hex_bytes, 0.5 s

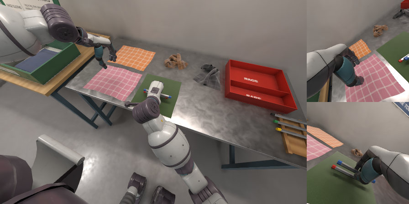R 23 524 398, 15 89 43, 32 -45 83, 9, tips 21 44 152, 29 73 155, 6 74 154. L -248 392 517, 0 100 -1, -41 -1 -91, 50, tips 21 -23 153, 30 -93 155, 6 -93 154. Base. Head 24 57. Camera 584, 0 84 54, 100 0 0

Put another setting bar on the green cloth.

8A279F911800800800FFF8008008008008008007FA7F17FC80080080080080080094C800800800800800800800800800800800800800800
